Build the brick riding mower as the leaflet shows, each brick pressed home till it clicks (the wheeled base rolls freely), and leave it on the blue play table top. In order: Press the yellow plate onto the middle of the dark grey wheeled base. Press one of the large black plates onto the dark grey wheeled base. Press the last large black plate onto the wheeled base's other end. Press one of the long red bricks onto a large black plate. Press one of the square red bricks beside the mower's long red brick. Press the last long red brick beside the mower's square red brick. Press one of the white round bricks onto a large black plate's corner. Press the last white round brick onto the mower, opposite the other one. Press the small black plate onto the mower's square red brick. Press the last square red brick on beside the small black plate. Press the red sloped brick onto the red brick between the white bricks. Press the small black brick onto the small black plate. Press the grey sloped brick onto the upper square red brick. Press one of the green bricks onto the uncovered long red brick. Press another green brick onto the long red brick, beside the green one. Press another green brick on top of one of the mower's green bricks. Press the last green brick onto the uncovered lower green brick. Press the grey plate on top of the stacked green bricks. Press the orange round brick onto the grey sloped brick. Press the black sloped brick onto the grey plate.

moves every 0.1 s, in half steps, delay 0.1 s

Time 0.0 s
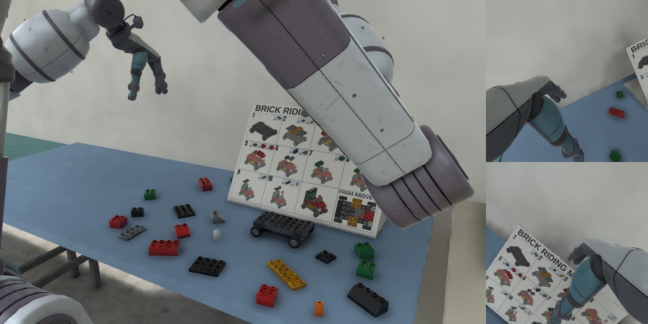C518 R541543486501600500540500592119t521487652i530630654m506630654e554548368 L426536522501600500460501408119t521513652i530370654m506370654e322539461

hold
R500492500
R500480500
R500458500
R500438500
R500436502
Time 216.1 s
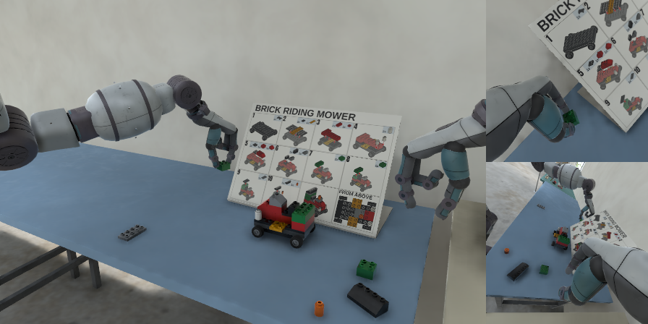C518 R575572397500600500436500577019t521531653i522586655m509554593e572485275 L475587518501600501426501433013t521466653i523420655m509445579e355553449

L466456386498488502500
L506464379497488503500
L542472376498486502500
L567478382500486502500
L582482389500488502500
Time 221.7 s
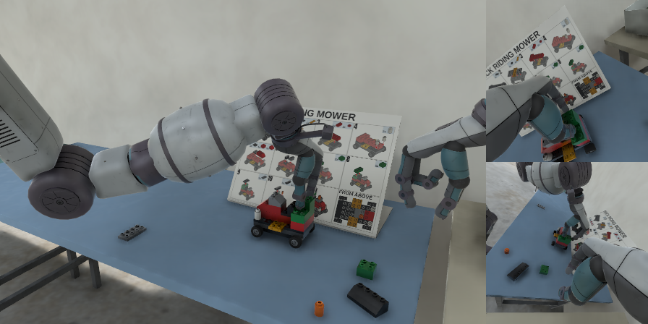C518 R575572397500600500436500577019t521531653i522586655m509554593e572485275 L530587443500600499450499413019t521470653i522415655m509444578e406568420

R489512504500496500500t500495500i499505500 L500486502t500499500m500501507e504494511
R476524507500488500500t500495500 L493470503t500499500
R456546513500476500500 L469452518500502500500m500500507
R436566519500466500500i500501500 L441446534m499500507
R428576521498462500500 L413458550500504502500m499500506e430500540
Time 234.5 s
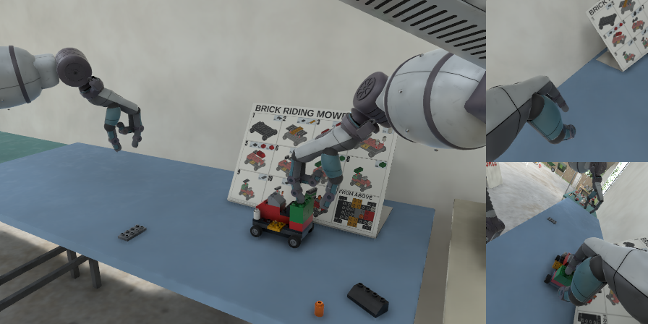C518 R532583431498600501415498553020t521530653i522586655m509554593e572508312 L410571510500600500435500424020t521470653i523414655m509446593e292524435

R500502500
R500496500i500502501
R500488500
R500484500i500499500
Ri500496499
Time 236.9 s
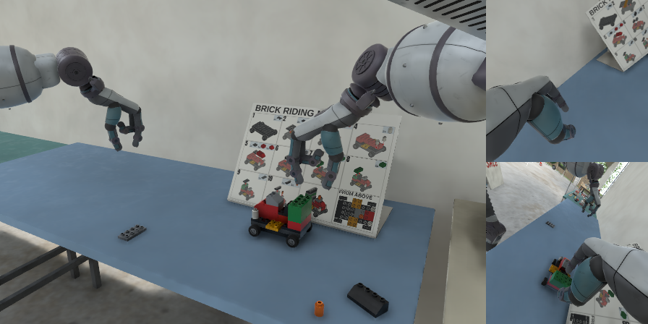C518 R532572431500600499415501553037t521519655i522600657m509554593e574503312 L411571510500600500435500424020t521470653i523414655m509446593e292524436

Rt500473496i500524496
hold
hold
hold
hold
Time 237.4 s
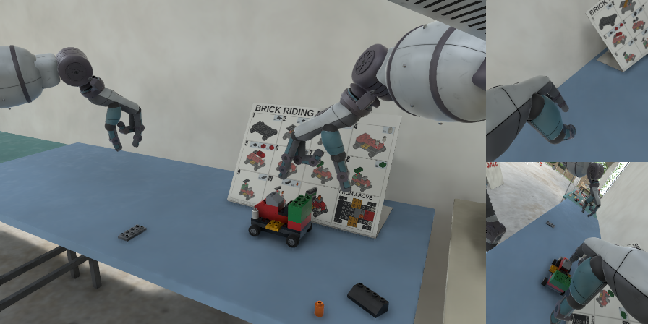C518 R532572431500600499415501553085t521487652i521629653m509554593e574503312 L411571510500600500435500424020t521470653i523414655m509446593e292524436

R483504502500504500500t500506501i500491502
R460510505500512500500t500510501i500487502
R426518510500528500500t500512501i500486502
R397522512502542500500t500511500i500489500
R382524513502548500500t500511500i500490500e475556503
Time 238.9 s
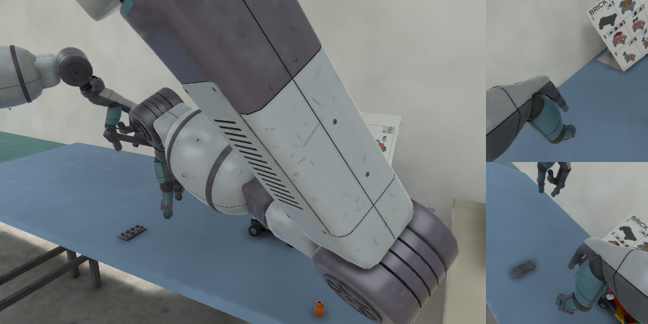C518 R448591442498600499524501597041t521516648i522600647m509555593e522563336 L411571510500600500435500424020t521470653i523414655m509446593e293524436

R372534515501550496500t501500498e335566554
R399534512501538496500e369542539
R439532507501522496500e422522520
R473524502
R492512498500502500500
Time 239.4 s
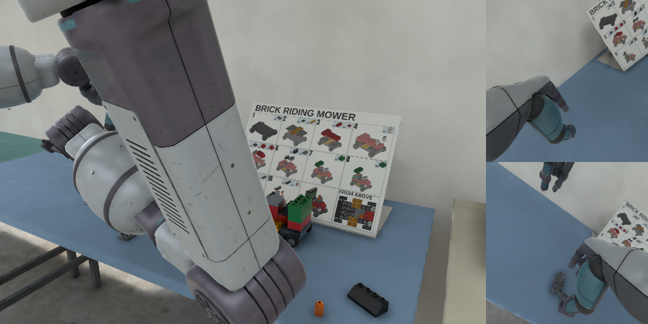C518 R426599444500600500551500586041t522516646i522600647m509555593e493573344 L411571510500600500435500424020t521470653i523414655m509446593e292524436

hold
hold
hold
hold
hold
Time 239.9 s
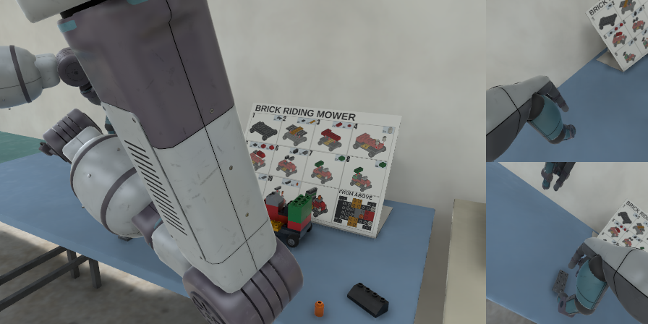C518 R426599444500600500551500586041t522516646i522600647m509555593e493573344 L411571510500600500435500424020t521470653i523414655m509446593e292524435

hold
R503506505
R506516510
R508530512
R508538512
R507534508
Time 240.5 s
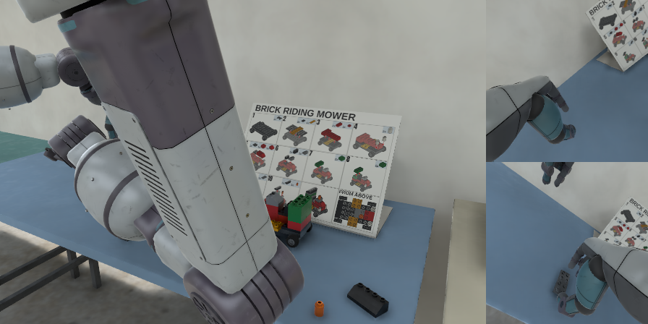C518 R427605447500600499551501586041t522516646i522600647m509555593e493573343 L411571510500600500435500424020t521470653i523414655m509446593e292524435

R503522503
R500512500
hold
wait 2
R500502500500502500500
R500506500
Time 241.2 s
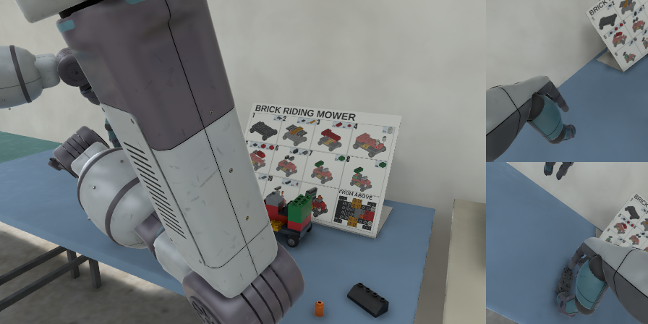C518 R428608447500600500551500586041t522516646i522600647m509555593e493574342 L411571510500600500435500424020t521470653i523414655m509446593e292524435

R500508500e505498503
R500508500
R500500500
hold
hold
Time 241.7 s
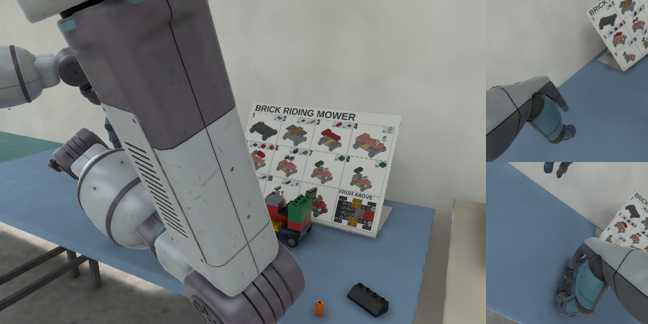C518 R427609447500600500552501586041t521516646i522600647m509555593e493574343 L411571510500600500435500424020t521470653i523414655m509446593e292524435

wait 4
R502500500t501502497i501498497
R502504500t502505492i502495492
R500506502t502505492i502495492
R500506500t500503500i500498500
R500506500t500500499i500500499
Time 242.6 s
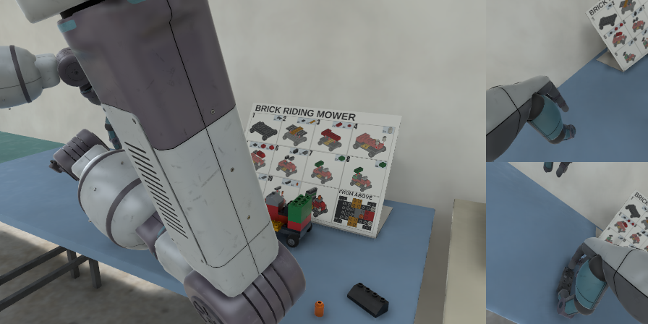C518 R428610447500600500552500586033t523521638i524594639m509555593e493574342 L411571510500600500435500424020t521470653i523414655m509446593e292524435

Rt500502500i500498499
Rt501504498i501495497m500499497
Ri500496499m500499496
hold
Rm500500497
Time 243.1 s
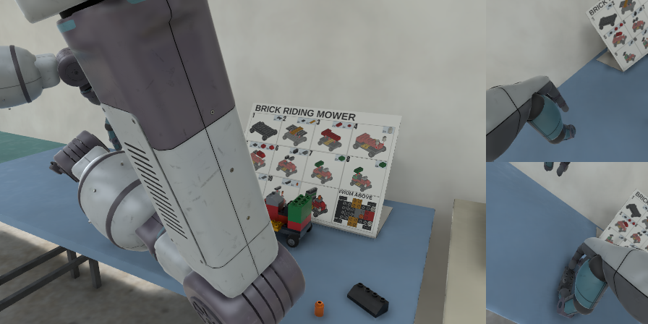C518 R428611447500600500552501586033t523522639i524595639m509554590e493574342 L411571510500600500435500424020t521470653i523414655m509446593e292524435

hold
Rm500500498
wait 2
R500486500
R502466500
R516436500
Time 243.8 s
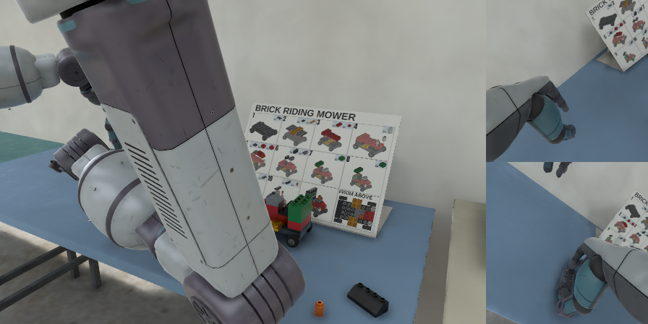C518 R428607447500600500552500586033t524521639i524594639m509554587e493574343 L411571510500600500435500424020t521470653i523414655m509446593e292524435

R538418496t500505499i501495499m500501498
R573422494e555482502
R603440490t500506499i501494498m500501497e579476487
R623458490e587472468
R627470489t500508499i501493498m500500497e587470458
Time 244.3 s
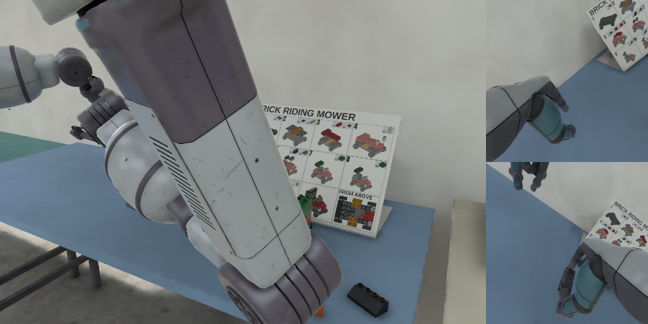C518 R449590445500600500552500586033t524521639i524594639m509555584e509569340 L411571510500600500435500424020t521470653i523414655m509446593e292524435

R630474488e586466453
R630476488t500510498i501492498m500500497e585462451
R629476490e581458448
R627476489e577454447
R628476487500502500500e575452447
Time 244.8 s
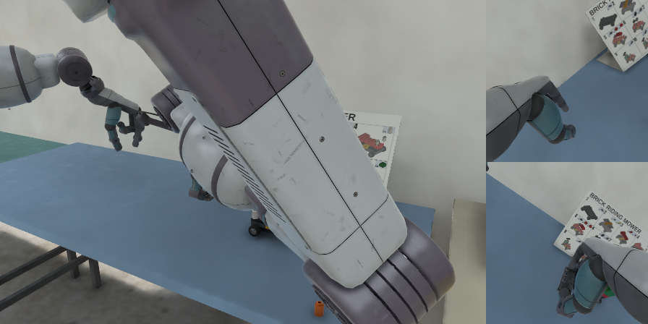C518 R484583442500600500551500586033t523521639i524594639m509555580e532558326 L411571510500600500435500424020t521470653i523414655m509446593e292524435

R630478488i501491498m500501499e571448446
R628478487e565446445
R628478487e559446445
R620492488e549450447
R603508490e537460453
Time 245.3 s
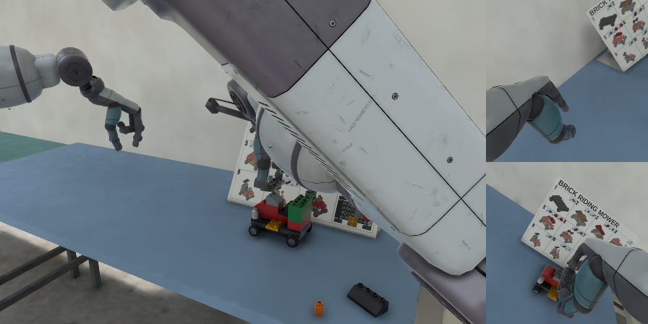C518 R518578438500600499552501585034t523521639i524594639m509556579e549544311 L411571510500600500435500424020t521470653i523414655m509446593e292524435

R565520494
R526528495
R504520499
hold
hold
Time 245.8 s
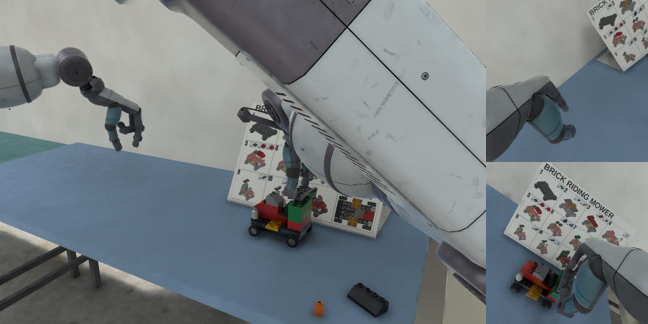C518 R526582438500600500552500585034t523521639i524594639m509556579e551541307 L411571510500600500435500424020t521470653i523414655m509446593e292524435

hold
hold
R500500500502500502500
R502502500503502505500
R504502501505502507500
R504504499504502511500
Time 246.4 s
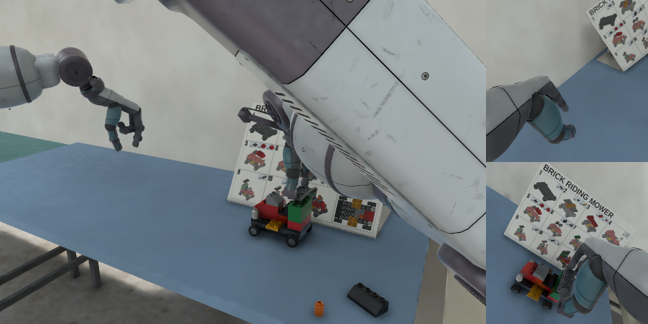C518 R526582438497600501553500585034t523521639i524594639m509556579e550541305 L411571510500600500435500424020t521470653i523414655m509446593e292524435

R504508501
R502514500502500502500
R500512500
hold
hold
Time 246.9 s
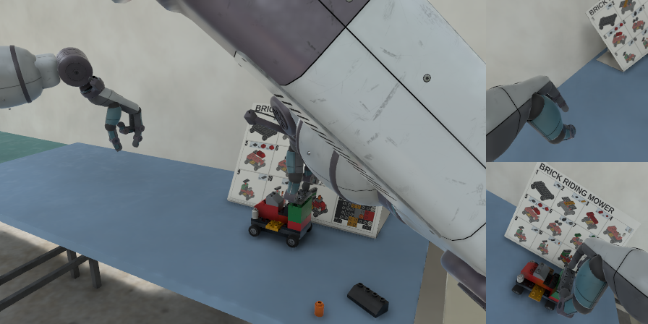C518 R527585438493600503553501585034t523521639i524594639m509556579e550542304 L411571510500600500435500424020t521470653i523414655m509446593e292524435

hold
R500500500
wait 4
R502502500500498502500
hold
R500504500500500500500
R498504500
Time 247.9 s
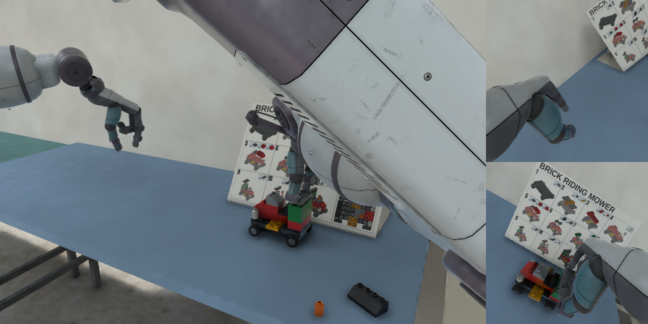C518 R527585438492600503552502585034t523521639i524594639m509556579e550542303 L411571510500600500435500424020t521470653i523414655m509446593e292524435

R498504500
hold
hold
hold
hold
Rt500505499i500496499
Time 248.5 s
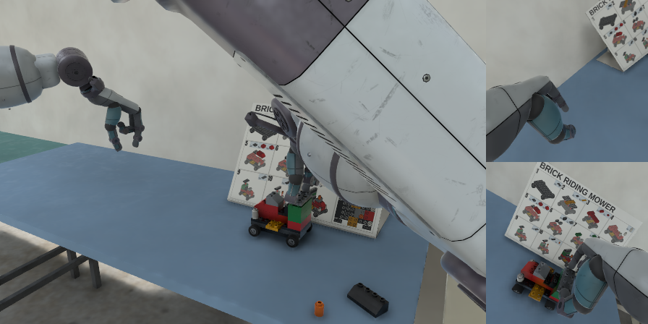C518 R527585438493600503552501585034t523522639i524594639m509556579e550542303 L411571510500600500435500424020t521470653i523414655m509446593e292524435

R500500500t500500501i500499500
Rt500499501i500501501
Rt499499502i500501502
Ri500502503
Rt498499503i499502504
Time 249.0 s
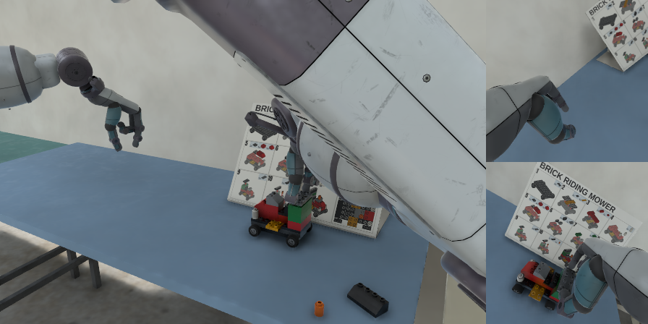C518 R527585438493600503552501585035t522520641i524596641m509556579e550542303 L411571510500600500435500424020t521470653i523414655m509446593e292524435

Rt498498504i499502504
Rt498498504i499501503
hold
Rt500499501
R500494500t501500500
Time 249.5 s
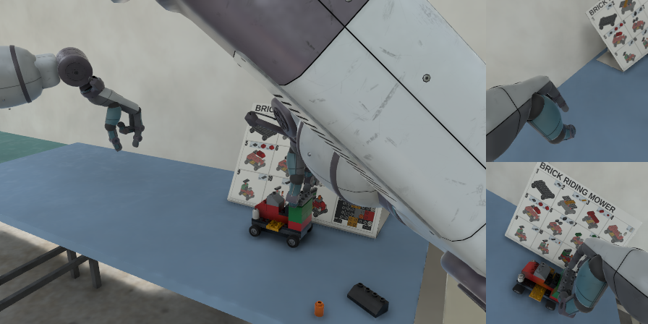C518 R527585438493600503553501585040t520517645i522598646m509556579e550542303 L411571510500600500435500424020t521470653i523414655m509446593e292524435

R500484500t502500500i500499500
R502480500499500496500t502504499i500496500m500498513
R502486502494502489500t502508498i501492499m500498509
R499492504495502487500t500500498i500500498m499499511
Rt501501492i501500492
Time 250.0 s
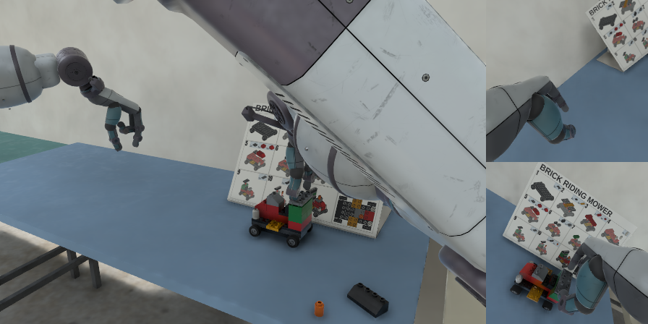C518 R527582438499600501553500585030t523523644i523593645m509554590e550542306 L411571510500600500435500424020t521470653i523414655m509446593e292524435

R500500502498500498500t502502490i502498491
Rt502507492i502493493
R500502500t501509496i502491497
Rt500509499i501494499
R500504500t500504500i500498500
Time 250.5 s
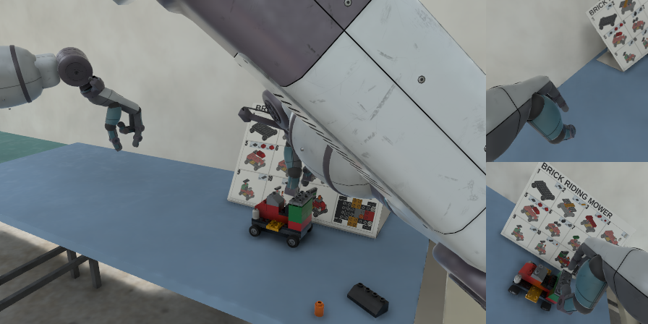C518 R527582438500600500553500585019t524531634i526585635m508554593e550542307 L411571510500600500435500424020t521470653i523414655m509446593e292524435

R500504500t500496500i500497499m500500499
R500504500t500496500i500499500m501500500
R500504500t500501499i500498500
R500506500t500504499m500500501
R500506500t500502500
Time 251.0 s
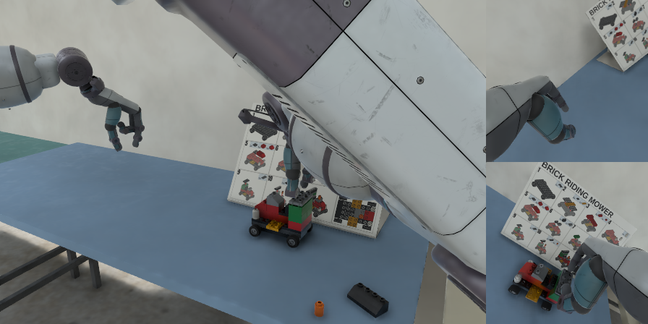C518 R527583438500600500553500585017t524531633i526583635m509554593e550542307 L411571510500600500435500424020t521470653i523414655m509446593e292524435

R500506500t500503499i500496499m500500498
R500508500t500501500i500499500m500501500
R500510500i500499500
R500510500t500500501i500502500m500500501
R500512498
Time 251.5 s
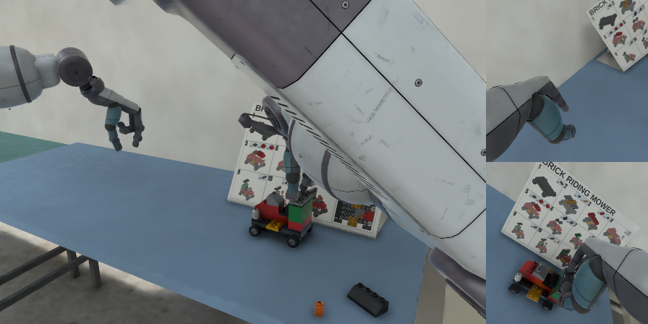C518 R527585438500600500553500585015t524533633i526581635m509555593e549543307 L411571510500600500435500424020t521470653i523414655m509446593e292524435

R498514498e500498498
R498518498i500501501
R498522498
R499526496t500500501i499501502
R499530496
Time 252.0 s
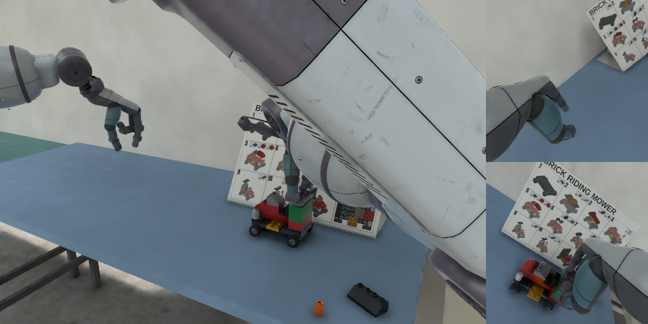C518 R527586438500600501553499585014t524534632i526582634m509554593e549543306 L410571510500600500435500424020t521470653i523414655m509446593e293524435

R501536496t500499502
R501540496i499501503
R499542496
Rt500498503
Ri499501504
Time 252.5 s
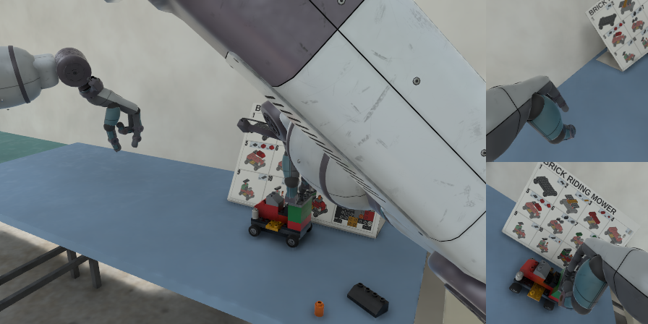C518 R527587438500600502553499585013t524535631i526583633m509554593e549543306 L410571510500600500435500424020t521470653i523414655m509446593e293524435

Rt501498504i499502505
Rt501497504
R503534495
R503524497t501497505i499502506
R502514498
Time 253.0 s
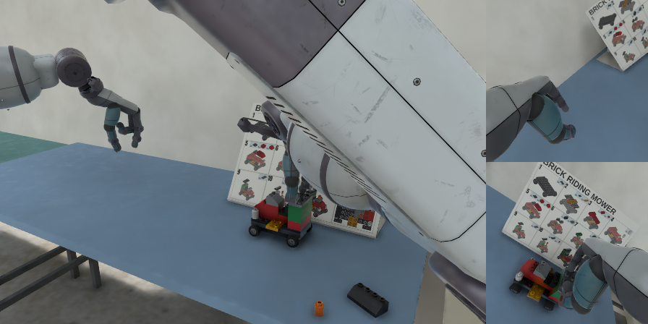C518 R527586438500600501553499585013t524534633i526582635m509554593e549543306 L410571510500600500435500424020t521470653i523414655m509446593e292524435

R502502500i499503505
R502496500i499504504
R502490500i499505503
R502488500t500500499i499505501
R500494500t500501497i500501498
